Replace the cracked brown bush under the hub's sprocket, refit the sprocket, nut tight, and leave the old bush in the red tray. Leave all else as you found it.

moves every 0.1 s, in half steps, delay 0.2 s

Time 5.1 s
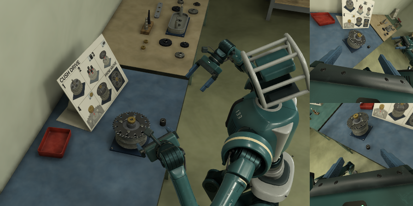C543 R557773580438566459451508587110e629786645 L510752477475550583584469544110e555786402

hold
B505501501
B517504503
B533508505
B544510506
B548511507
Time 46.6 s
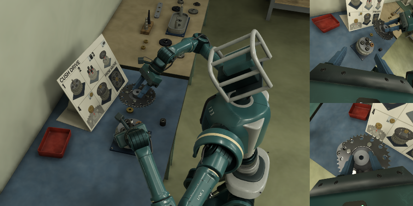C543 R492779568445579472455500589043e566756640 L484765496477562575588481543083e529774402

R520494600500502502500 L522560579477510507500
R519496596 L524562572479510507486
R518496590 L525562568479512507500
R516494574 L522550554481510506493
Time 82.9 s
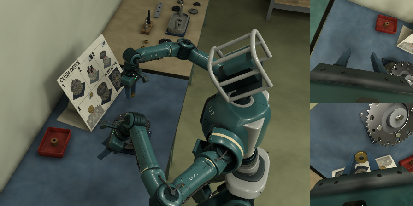C543 R485790572500600500458499409034e545751618 L462779482443582507513500599059e520749409

R506502415500464500500
R506502417500466500500
R505502419500466500500
R504502425500468500500
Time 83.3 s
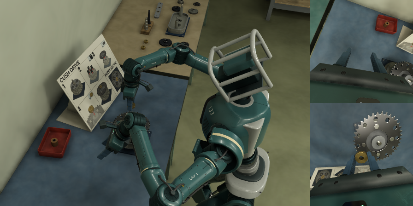C543 R487790553500600500484500401034e539750607 L462779482443582507513500599059e520749409

R503510450498478500500
R503518477498490500500
R501516494
hold
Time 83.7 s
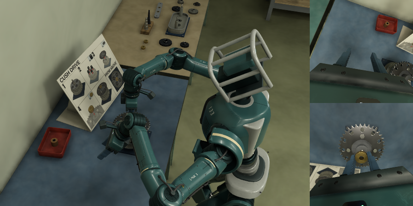C543 R487791540500600499504499400034e535750597 L462779481443582507513500599059e520749409

R500500500
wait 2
R500504502502500502500
R500508502
R500510502
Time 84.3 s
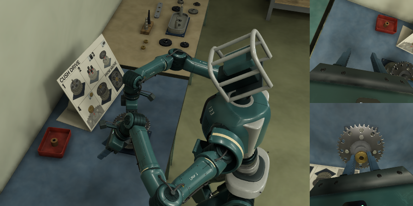C543 R488793539500600499504499400034e535752597 L462779482443582507513500599059e520749409

R500510500
R500510500
R500510500
hold
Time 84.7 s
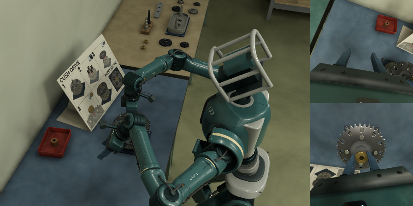C543 R488795540499600500504500400034e535752597 L462779481443582507513500599059e520749409

hold
hold
R500506502500542500500
R500506502500586498500
R500506502500604498500
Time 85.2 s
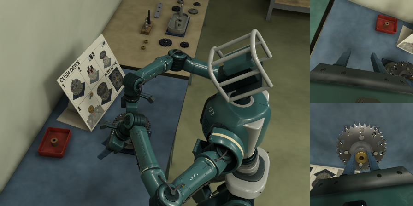C543 R487796540499600500504500400034e535753597 L462779481443582507513500599059e520749409

R502506502500610498500
R502506502500612498500e502488502
R502506502500612498500
R502506502500612498500
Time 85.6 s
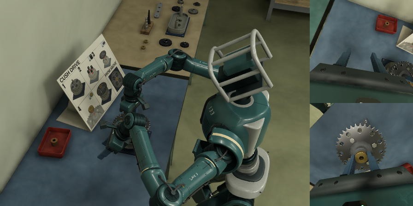C543 R487796540500600501438500422034e535752597 L462779481443582507513500599059e520749409

R502506502498612498500
R502506502498610498500
R502506502500610498500
R502506500500612498500
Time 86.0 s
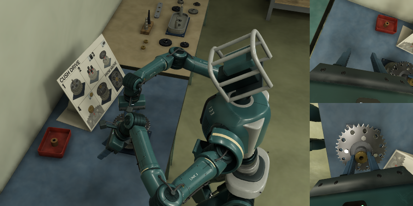C543 R488796540500600500400500494034e535749597 L462779481443582507513500599059e520749409

R502506500500612498500
R502506500500610498500
R502506500498612498500
R502506500498612498500
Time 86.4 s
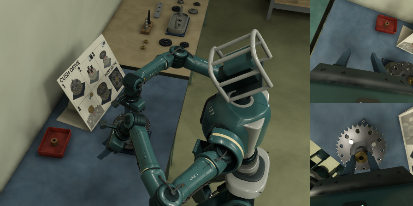C543 R488796540500600500428500570034e536748597 L462779481443582507513500599059e520749409

R502506500498610498500
R502506500498612498500
R502506500498610498500
R502506500498610498500
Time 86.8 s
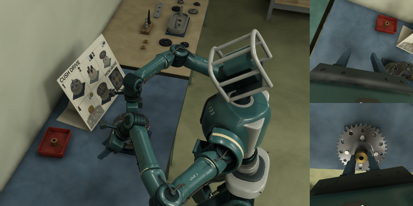C543 R488796540500600500504500600034e536746597 L462779481443582507513500599059e520749409

R502506500498612498500
R502506500498610500500
R502506500498610500500
R502506500498606500500
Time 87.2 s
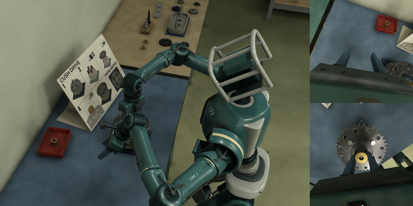C543 R488796540500600500577500564034e536744597 L462779481443582507513500599059e520749409

R502506500498596500500
R502506500500562500500
R502506500500522500510
hold
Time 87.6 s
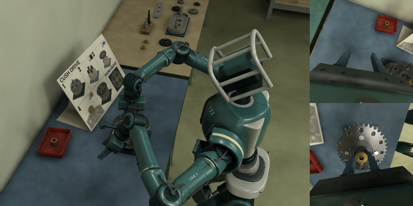C543 R487796540499600500600501491034e537741597 L462779481443582507513500599059e520749409

hold
hold
hold
hold
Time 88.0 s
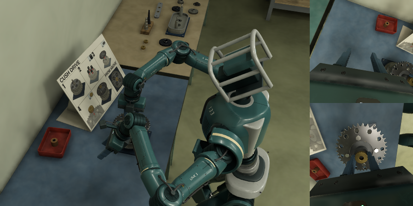C543 R487796540499600500598501482034e537741597 L462779481443582507513500599059e520749409

hold
hold
R500500500500454500500
R500500500500408500500
R498500500500394500500
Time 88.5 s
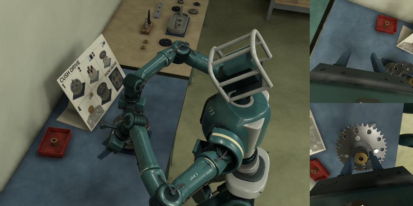C543 R488797540499600500598501482044e537741597 L462779481443582507513500599059e520749409

R498498500500394500500
R500500500500390500500
R502500500500390500500
R500500500500392502500
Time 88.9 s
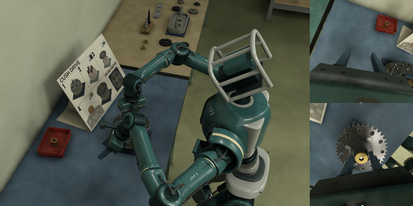C543 R487796540500600500585500553044e536744597 L462779482443582507513500599059e520749409

R500500500500392502500
R500500500500390500500
R500500500500390500500
R500498500500390502500
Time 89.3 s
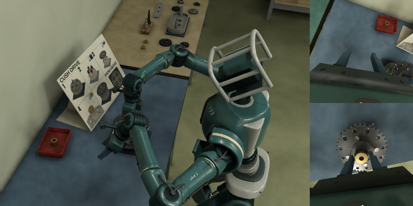C543 R488796540500600500518500598044e536747597 L462779482443582507513500599059e520749409

R500500500500392502500
R500500500500392502500
R500500500502390500500
R500500500502392500500
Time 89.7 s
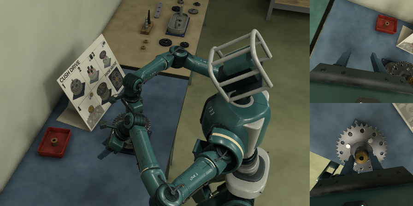C543 R488796540500600500448500585044e536749597 L462779482443582507513500599059e520749409

R500500500500392500500
R498500500500390500500
R498500500500390502500
R500500500500392502500
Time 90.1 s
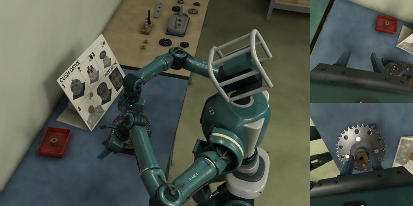C543 R488796540500600500400500509044e535750597 L462779481443582507513500599059e520749409

R500500500500392500500
R500500500500392500500
R500498500500392500500
R500498500500390500500
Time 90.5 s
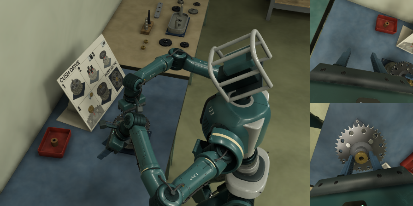C543 R488796540500600500426500432044e535751597 L462779482443582507513500599059e520749409

R500500500500390500500
R500502500500390502500
R500500500500400502500
R500500500502438500500
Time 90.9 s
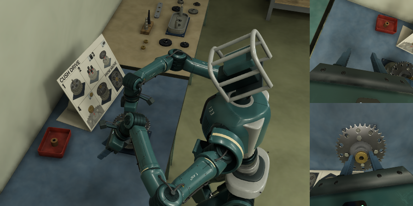C543 R487796540500600499500499400044e535753597 L462779482443582507513500599059e520749409

R500500500502478500500
hold
R500500500500502500460
R500500500500502500460
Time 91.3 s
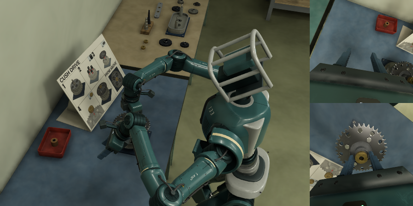C543 R488796540500600500547500412044e535753597 L462779481443582507513500599059e520749409

R500500500500500500460
hold
R500500500500508500500
R500500500500546500500
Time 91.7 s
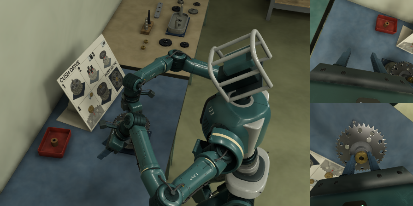C543 R488796540500600500547500412035e535753597 L462779482443582507513500599059e520749409

R500500500500586500500
R500500500498604500500
R500500500498610500500
R500500500500610500500
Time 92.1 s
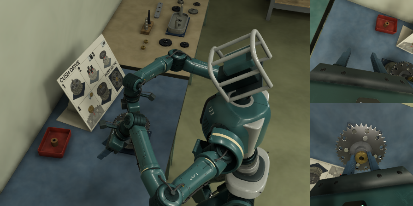C543 R488796540500600500515500401035e535753597 L462779482443582507513500599059e520749409

R500500500498610498500
R500500500498610500500
R500500500500610500500
R500500500498610500500
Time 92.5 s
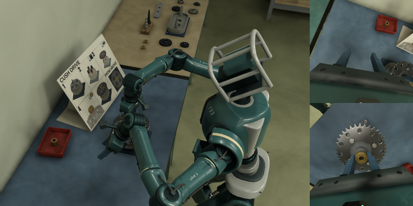C543 R488796540500600500437500422035e535752597 L462779481443582507513500599059e520749409

R500500500498610500500
R500500500500610500500
R500500500500610500500
R500500500500610500500
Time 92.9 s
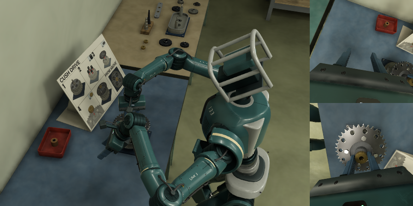C543 R488796540500600500400500495035e535751597 L462779482443582507513500599059e520749409

R500500500500610500500
R500500500498610500500
R500500498498610500500
R500500500500610498500
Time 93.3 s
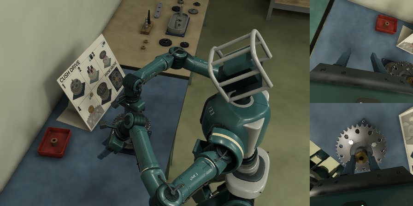C543 R488796540500600501429499570035e535749597 L462779482443582507513500599059e520749409

R500500498500610498500
R500500498498610500500
R500500498498610500500e504484501
R500500498498610498500
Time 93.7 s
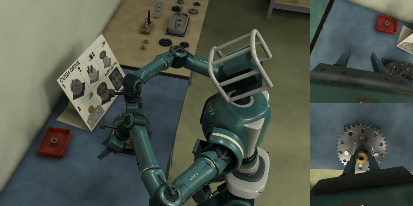C543 R488796540500600501504499600035e536748597 L462779482443582507513500599059e520749409

R500500498498610500500
R500500498498610500500
R500500498498610500500
R500500498498608500500
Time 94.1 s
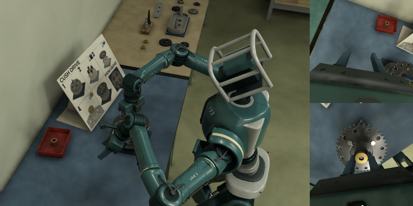C543 R488796540500600500577500564035e536744597 L462779482443582507513500599059e520749409

R500500498498600500500
R500500498500562500500
R500500498500522500510
hold
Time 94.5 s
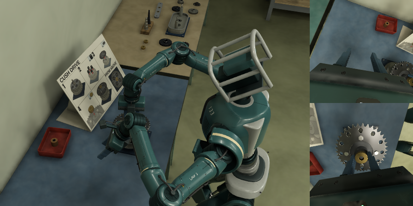C543 R487796540500600500599500489035e537742596 L462779482443582507513500599059e520749409

hold
R500500502
hold
hold
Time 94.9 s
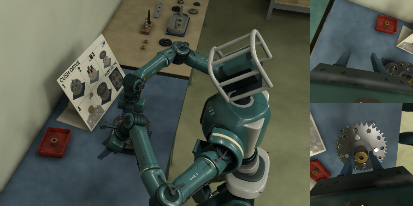C543 R487796539500600500598500479045e537742596 L462779481443582507513500599059e520749409

hold
R500500500500476500500
R500500500500448500500
R500500500500422500500
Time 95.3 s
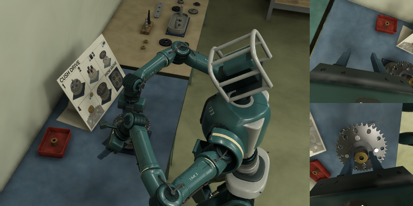C543 R487796540500600500598500481045e537742596 L462779482443582507513500599059e520749409

R500500500500402500500
R500500500500394500500
R500500500500392502500
R500500500500392502500
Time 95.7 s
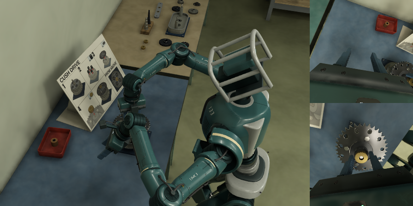C543 R488796539501600500590500544045e536744597 L462779482443582507513500599059e520749409

R500500502500390500500
R500500500500390500500
R500502500500390502500
R500500500500392502500
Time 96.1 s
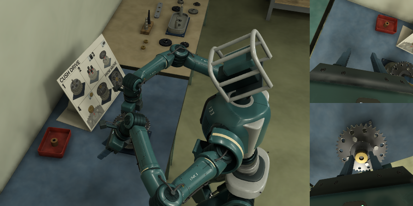C543 R488796540501600500529500596045e536746597 L462779482443582507513500599059e520749409

R500500500500392500500
R500500500500392500500
R500500500500390502500
R500500500500390502500
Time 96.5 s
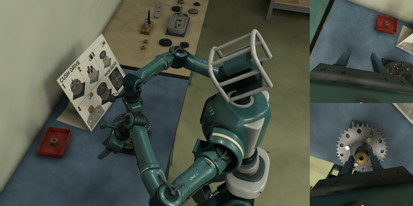C543 R488797540500600500449500586045e536748597 L462779482443582507513500599059e520749409

R500500500502392500500
R500500500502390500500
R500500500500390500500
R500500500500392500500
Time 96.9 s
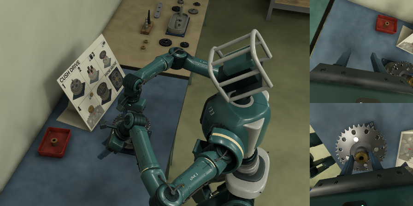C543 R488796540500600501402500521045e535750597 L462779482443582507513500599059e520749409

R500500500500392500500
R500500500500390500500
R500500500500390502500
R500500500500390502500
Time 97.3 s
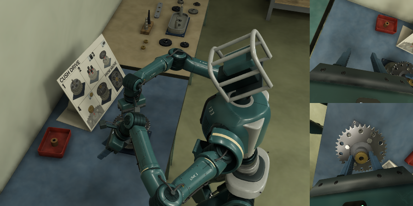C543 R488796540500600500418500442045e535751597 L462779481443582507513500599059e520749409

R500500500500392500500
R500500500500392500500
R500500500500394500500
R500500500502412500500
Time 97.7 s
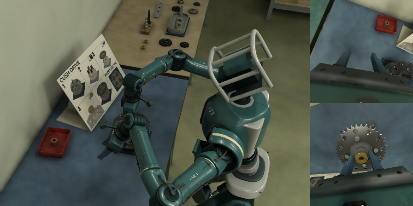C543 R488796540500600500487500401045e535753597 L462779481443582507513500599059e520749409

R500500500502436500500
R500500500500466500500
hold
hold
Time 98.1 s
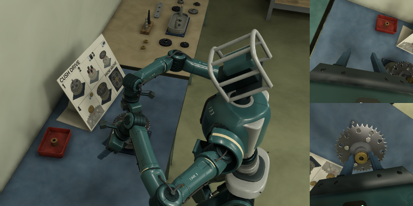C543 R488796540500600500545500411045e535753597 L462779481443582507513500599059e520749409

R500500500500500500460
R500500500500500500460
R500500500500500500460
R500500500500500500464
R500500500500508500500
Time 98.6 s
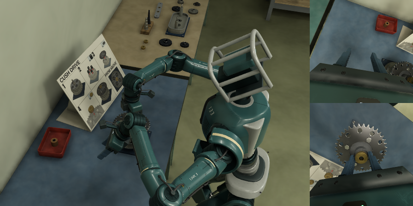C543 R488796540500600500546500411036e535753597 L462779481443582507513500599059e520749409

R500500500500546500500
R500500500500586500500
R500500500500606500500
R500500500500610500500
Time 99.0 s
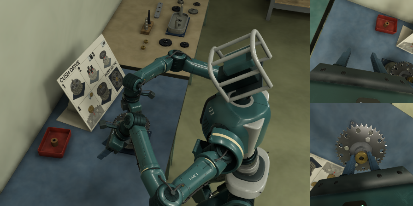C543 R488796540500600500533500406035e535753597 L462779482443582507513500599059e520749409

R500500500500608500500
R500500500500610500500
R500500500498610498500
R500500500498610498500
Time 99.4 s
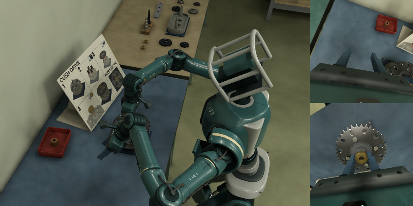C543 R488796540500600500454500411035e535752597 L462779481443582507513500599059e520749409

R500500500500610500500
R500500500500608500500
R500500500500610500500
R502500500500610500500
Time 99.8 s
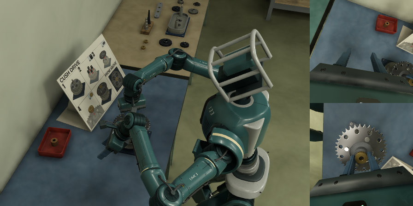C543 R488797540500600500403500475035e535751597 L462779482443582507513500599059e520749409

R502500500500610500500
R502500500500610498500
R502500500498610498500
R502500500498610498500
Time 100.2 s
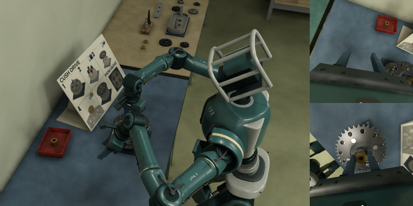C543 R487797540500600501416499555035e535750597 L462779481443582507513500599059e520749409

R502500500498610498500
R502500500498610498500
R502500500498610498500
R502500500498608498500
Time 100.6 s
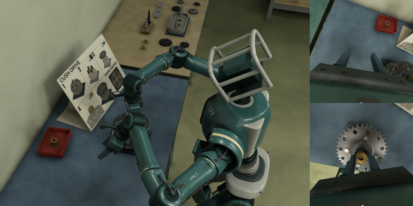C543 R487797540500600501484499599035e536748597 L462779481443582507513500599059e520749409

R502500500498608498500
R502500500498610500500e504482501
R502502500498610500500
R502502500498610500500
